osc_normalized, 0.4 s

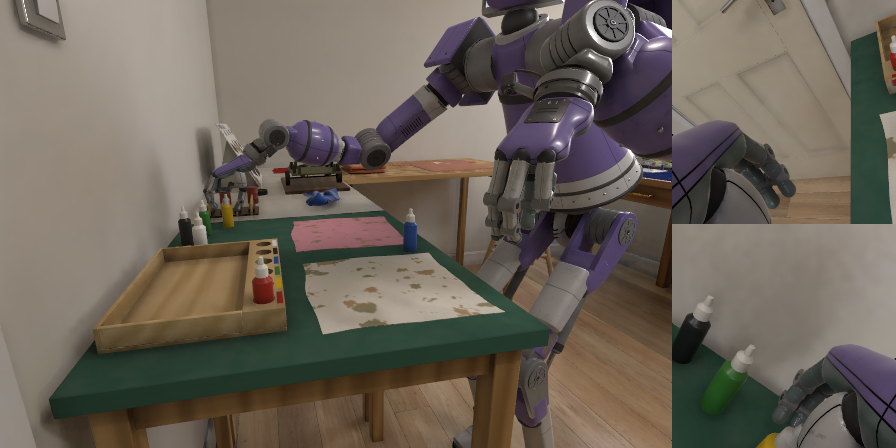R 690 -345 58, 16 -4 -99, 96 -22 17, 40, tips 15 19 124, 24 74 125, 7 74 125, -10 40 66. L 450 344 142, 0 0 -100, -94 -34 0, 43, tips 15 -18 124, 24 -76 125, 6 -76 125, -10 -41 66. Base. Camera 797 637 259, -38 -89 -26, -92 40 -3

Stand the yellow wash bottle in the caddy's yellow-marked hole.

[0.001, 0.000, -0.054, 0.000, 0.000, 0.000, 0.43, 0.001, 0.020, -0.003, 0.000, -0.017, -0.003, 0.000, -0.017, -0.003, 0.000, 0.000, 0.000, 0.000, 0.000, 0.000, 0.000, 0.000, 0.000, 0.11, 0.000, 0.000, 0.000, 0.000, 0.000, 0.000, 0.000, 0.000, 0.000, 0.000, 0.000, 0.000, 0.000, 0.000, 0.000]
